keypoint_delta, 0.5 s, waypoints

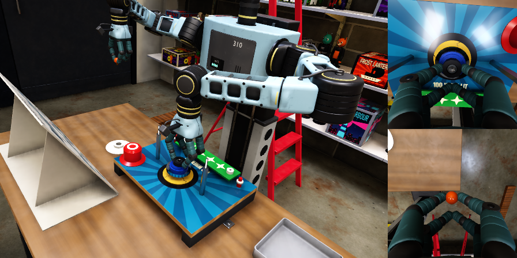R -264 313 1079, 0 100 0, -68 0 73, 16, tips 19 -17 131, 19 15 131, -19 6 128, -19 -6 128. L 17 432 605, 0 100 0, -73 0 69, 27, tips 19 21 130, 19 -22 131, -19 -5 125, -19 5 125. Base. Camera 534, 5 49 87, 99 -10 0

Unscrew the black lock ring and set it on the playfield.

R501500501488501511509500488t500510497i498484493m500493497r500507497 L479499503505500455495501548t500479491i500534483m500514492r500486492 B500500500
